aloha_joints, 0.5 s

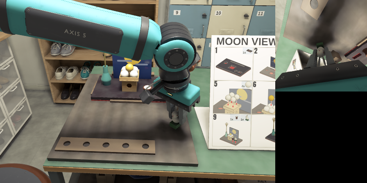R joints -24 4 100 10 66 -46, 663 311 59, 9 22 -97, -92 40 1, 25. Camera 729 -166 433, -31 79 -53, 93 36 0
[-0.423, 0.078, 1.740, 0.180, 1.149, -0.795, 0.23]

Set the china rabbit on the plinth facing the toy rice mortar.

[-0.540, -0.007, 1.689, 0.081, 1.231, -0.333, 0.17]
